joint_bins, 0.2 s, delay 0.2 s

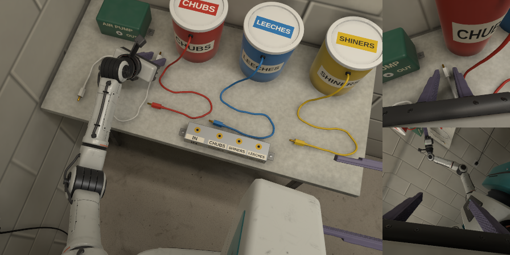R joints 3 37 44 132 -45 89 -52, 274 -202 356, 16 99 -7, -91 12 -39, 128. L joints 47 18 -20 61 40 -63 161, 731 227 27, 60 -28 -75, -42 -91 0, 36. Torso joints 334. Base. Camera 122 62 1065, 35 3 -94, 9 -100 0

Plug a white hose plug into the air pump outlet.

128 128 128 128 128 128 128 255 128 128 128 128 128 128 128 71 128 128 128 128
